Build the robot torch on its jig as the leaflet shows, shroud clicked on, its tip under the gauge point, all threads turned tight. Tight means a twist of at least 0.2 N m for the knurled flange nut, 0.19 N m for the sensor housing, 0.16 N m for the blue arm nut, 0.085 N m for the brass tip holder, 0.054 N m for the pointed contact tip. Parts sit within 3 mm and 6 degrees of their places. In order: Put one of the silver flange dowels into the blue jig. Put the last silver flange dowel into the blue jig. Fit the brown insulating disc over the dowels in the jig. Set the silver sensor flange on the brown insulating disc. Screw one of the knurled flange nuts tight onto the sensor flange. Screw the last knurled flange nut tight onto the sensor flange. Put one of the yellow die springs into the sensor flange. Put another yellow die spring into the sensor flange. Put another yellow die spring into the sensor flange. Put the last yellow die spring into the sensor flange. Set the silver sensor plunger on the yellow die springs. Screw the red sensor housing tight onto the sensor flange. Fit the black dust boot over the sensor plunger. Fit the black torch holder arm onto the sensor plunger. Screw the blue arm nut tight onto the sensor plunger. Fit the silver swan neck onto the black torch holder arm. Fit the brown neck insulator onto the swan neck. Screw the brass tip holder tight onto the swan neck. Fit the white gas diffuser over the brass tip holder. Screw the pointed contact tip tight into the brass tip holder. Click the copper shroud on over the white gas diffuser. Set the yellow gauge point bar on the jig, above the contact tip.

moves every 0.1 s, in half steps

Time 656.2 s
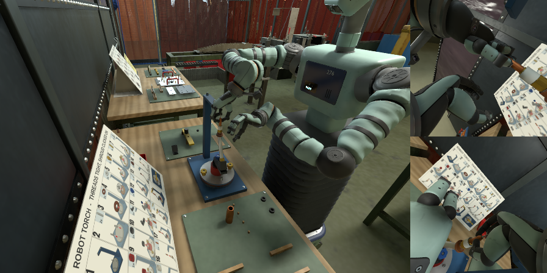C533 R515584405498600501404498472001t514529590i515547592m506538552e532543487 L526584384442555440538584539035t513484605i520437605m505437605e594585353

R503498503500516500500
R503496503499528502500
R502496501499536502500
R504496501500536500500
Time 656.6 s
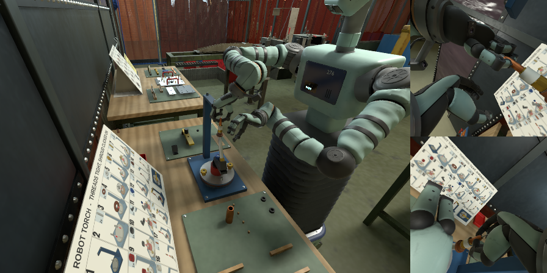C533 R516584406497600501400497494001t514529590i516547592m506538552e533540483 L526584384442555440538584539035t513484605i520437605m505437605e594585353

R503496503500536500500
R503496503499534502500
R503496503499522502500
hold
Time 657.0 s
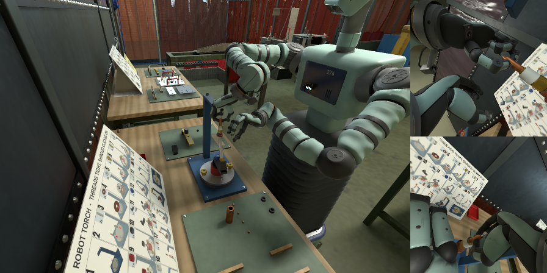C533 R516584406497600500401497514001t514529590i516547591m506538552e535536477 L526584384442555440538584539035t513484605i520437605m505437605e594585353

hold
Ri501493497
Rt502506497i501494497 L502498501
Rt501502499i501498499 L503504497503502497500
R503496500t500499500i500501500 L503510490505504491500
